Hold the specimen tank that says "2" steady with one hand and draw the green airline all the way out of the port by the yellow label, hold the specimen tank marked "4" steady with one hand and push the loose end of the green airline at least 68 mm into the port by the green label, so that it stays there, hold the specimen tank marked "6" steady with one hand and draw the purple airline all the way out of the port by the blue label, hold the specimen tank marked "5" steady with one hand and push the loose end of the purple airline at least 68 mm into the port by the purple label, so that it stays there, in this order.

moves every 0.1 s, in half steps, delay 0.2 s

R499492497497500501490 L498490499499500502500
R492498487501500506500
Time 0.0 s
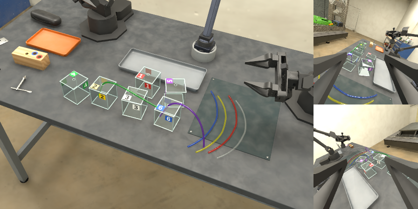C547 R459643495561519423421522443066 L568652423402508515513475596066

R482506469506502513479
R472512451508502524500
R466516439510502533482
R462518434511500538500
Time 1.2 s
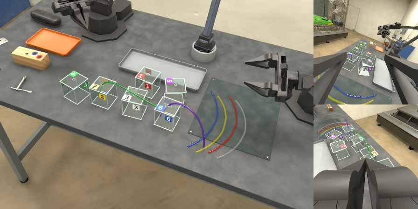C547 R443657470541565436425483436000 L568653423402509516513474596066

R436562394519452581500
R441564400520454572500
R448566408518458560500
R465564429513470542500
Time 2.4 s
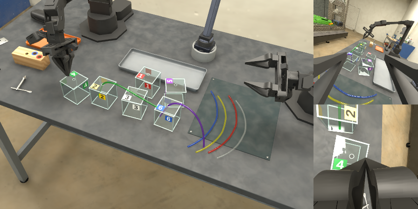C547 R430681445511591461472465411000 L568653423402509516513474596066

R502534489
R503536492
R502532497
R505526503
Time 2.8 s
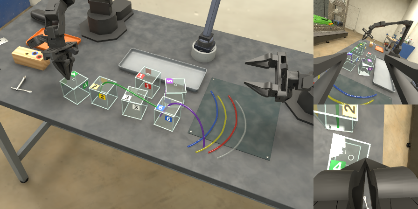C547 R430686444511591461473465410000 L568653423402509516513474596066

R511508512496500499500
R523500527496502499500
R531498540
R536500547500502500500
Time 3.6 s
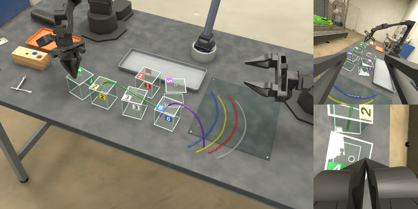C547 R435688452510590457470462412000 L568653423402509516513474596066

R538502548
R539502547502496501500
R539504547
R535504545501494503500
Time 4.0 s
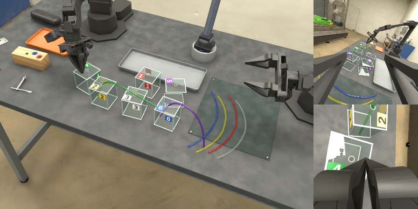C547 R440688459510590457470462413000 L568653423402509516513474596066

R528504535
hold
hold
hold
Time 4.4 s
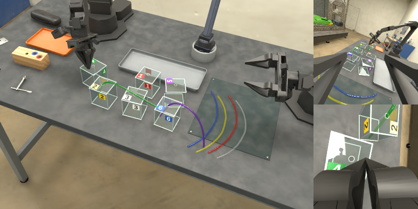C547 R444688463510590457472461412000 L568653423402509516513474596066

L476496504483504496493
L451502509464510489483
R506502506 L425506516442518483500
R507498504 L413506520425526482485
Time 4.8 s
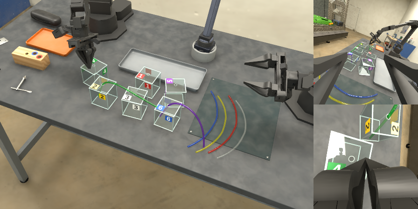C547 R444688464510590457472461412000 L566653424402512516514480597055

R506494502 L410504520417530484500
R507486497 L413502520413534486492
R507476493 L419502519414538489500
R507464490 L421502518414542492493
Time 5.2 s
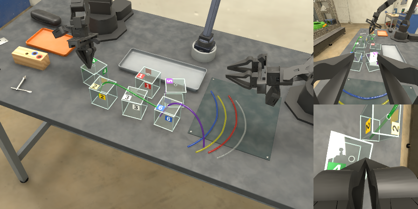C547 R444688464510590458472462412000 L553656428408531522529519594033

R502454489 L424500517414546496500
R497446493 L427498517415548499494
R493446510496498499500 L426496518418552501500
R493452522497498501510 L426496518420552502494
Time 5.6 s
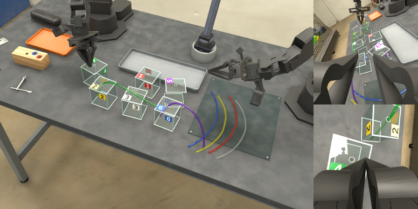C547 R445685464510591461473465410000 L542659431416547526551556566020

R500460507504496501508 L423498519418554504500
R514470485513496502508 L420500520419556507495
R528474461518494502500 L416500522420556510500
R538480446522494503508 L414500522421556511500
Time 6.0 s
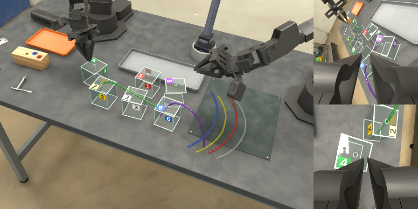C547 R444681466511593464474468409008 L531661434424559527564575518009

R539482440523496501500 L408500524420554512500
R539482437525500502505 L401502524421554515497
R538480439525502502500 L398500524420554517500
R538478439526504500504 L398498522421552518500
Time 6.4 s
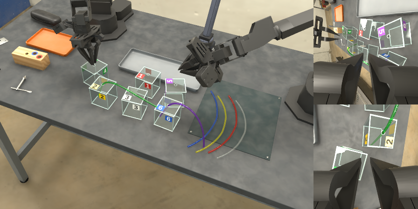C547 R450679458511597478475482405020 L518664438429567523558574466001

R537472440526504500500 L401496524420550520500
R535468442529506500500 L404494523419548521500
R534464444532508499500 L408494524416548522500
R536462445533510500500 L412492521416548522500
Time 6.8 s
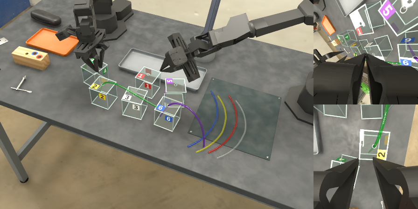C547 R456677450510599494472498404024 L503667442430570514537553424001

R533458445535510501500 L418492520418548520500
R531456446535510501500 L423490519416546519500
R527458451535508501500 L425492520416544515500
R523464460532504502500 L423492523414544511500
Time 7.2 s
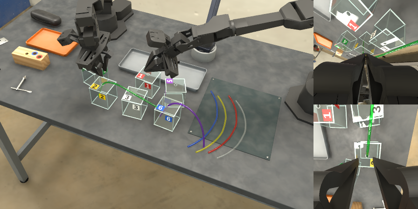C547 R460673441510598514466517407024 L491670445426567502510514401001

R517480478523500501500 L419492526414544508500
R513496492514496500500 L414492525415540506500
R507498500503496499500 L410500520420534505500
R505498503496496499500 L411508516432526506500
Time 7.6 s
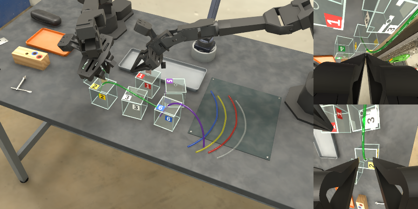C547 R463671436509595530465532412024 L479673448423563490486468406001

R504496505 L425516508455516507500
R504486505 L445514500
R502472504 L464502496
R503468502489498498500
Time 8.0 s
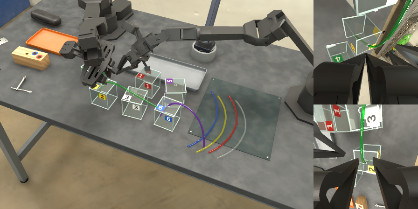C547 R464676436509594533466534412024 L468679451421559481475442422001

hold
R503464499
hold
hold
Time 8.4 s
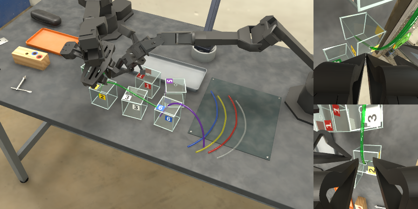C547 R464677437509594532466533412024 L466681451421558481475441423001

R506468506492502502500 L492486490503498509500
R509476515492506502500 L490498489505498510500
R511484519493508503500 L492506487
R512488518 L495510490
R508492513493500500500 L498504492501500506500
R505490510 L501498496
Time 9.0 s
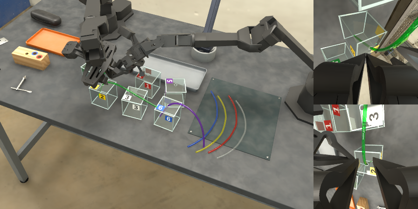C547 R465678439508594533463533413024 L465683450420556481478442422001

R503484507
R502474501489498498481
hold
hold
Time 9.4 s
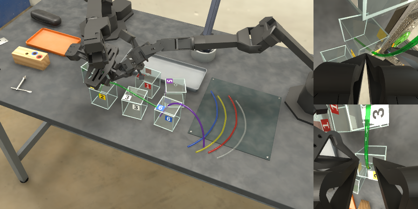C547 R465682441508594533463534413024 L465685450419555482478442422000

R501466498
R501466498491500499497
hold
hold
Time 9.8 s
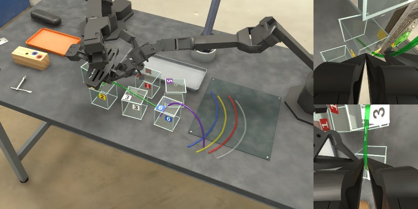C547 R465682441508594533464533413004 L465685450419555482478441422000

R501462498483496479504
R500458500474492456500
R496452499463492440500
R491450499457498431500
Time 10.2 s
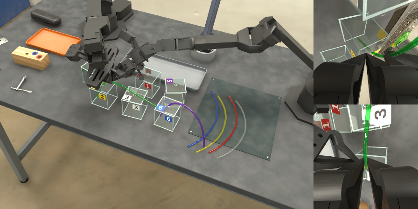C547 R466682441515594530469533411004 L465685450418555482478442422000

R494448498455504430500
R497446498456510433500
R497434501466512447500
R498420503477514466500
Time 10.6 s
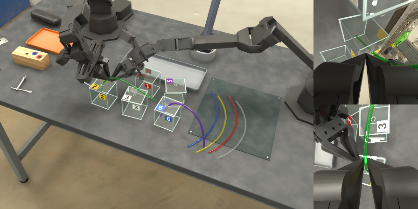C547 R464679442549586512481524405004 L465685450418555482478442422000

R499402504487510487500
R501388503492508505500
R498376503495506511500
R493370507493506510500 L502486497
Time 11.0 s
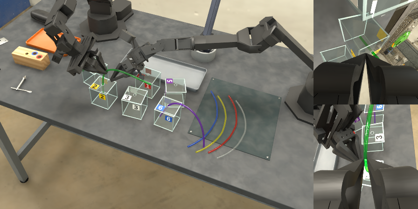C547 R463670442560580503477521405004 L465685450418555482478442422000

R488382526492506505500 L501468496
R480400545491506499500 L500448500502500504500
R469418559489508498500 L497420512498504506500
R463436567488510497500 L493396529494512513500
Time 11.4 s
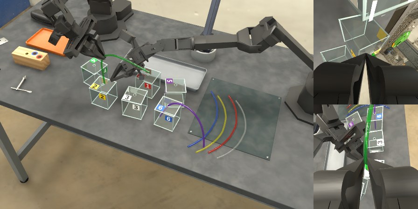C547 R462656445557582502473521406004 L465685449419556482477442422000

R460450572488510497500 L488386559482526520500
R462460576488512497500 L481388588473540527500
R464470577491514496500 L479410608463550531500
R467478576492514495500 L480442611458552528500
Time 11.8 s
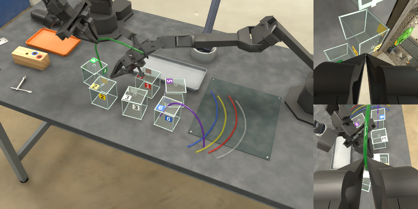C547 R455651456558581497469519407004 L464680454416553486470435430001

R472486565493512496500 L479458598456548526500
R477496550493510496500 L475466579459540526500
R487510527497506498500 L471492548471526519500
R494518513498504499500 L469500522487512513500
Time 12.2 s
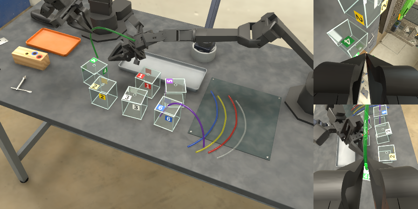C547 R450651466560580492463518409004 L461677471409541499464417458001

R501514503498502499500 L475494505
L484484499
hold
hold
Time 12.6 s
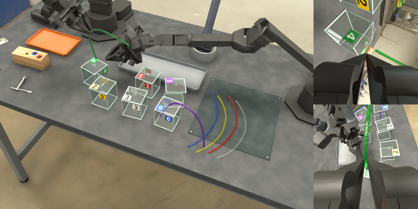C547 R449654468560579492462519410004 L458681474408538502464414465001

hold
hold
R496496495497500505500 L486476496
R493500493498500511500 L481484497502500508500
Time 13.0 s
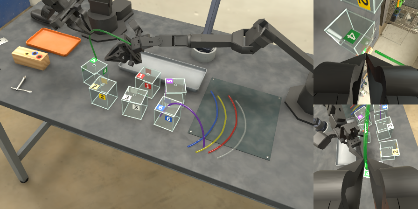C547 R449654468560579492462519410004 L457681474407538502464414465001

R490506489498500513500 L481494497
R492508487498500513500 L488498497503500507500
R494508491 L493500496
R498508496497498505500 L496498495
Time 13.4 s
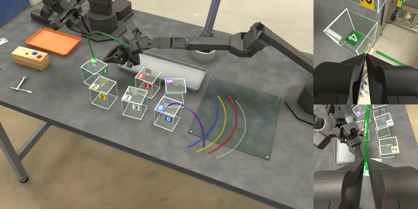C547 R448656467556583493461518410004 L456684474407538502464413465001

L496498495502502504500
R502502501
hold
hold
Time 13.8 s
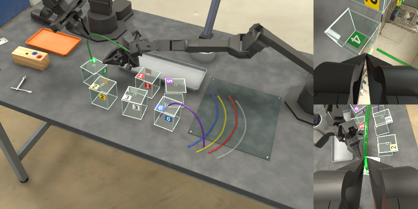C547 R447658467554584493461517410004 L455685474407536503466413465000

L500496493502498501500
hold
R502500497
R503504495
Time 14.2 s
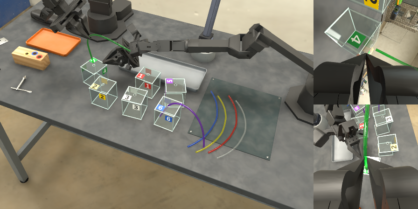C547 R447658467554584493461517409004 L455685474407535503466413465000

R503508495
R503512495
R502516497
R502520497
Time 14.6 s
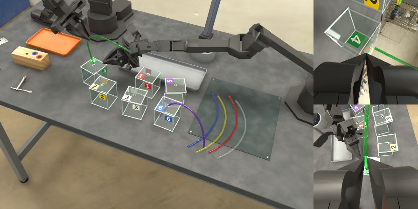C547 R448659467554584493461517409004 L455685474406535503466413465000

R504522498498500499500
R504522498
R504516498
hold
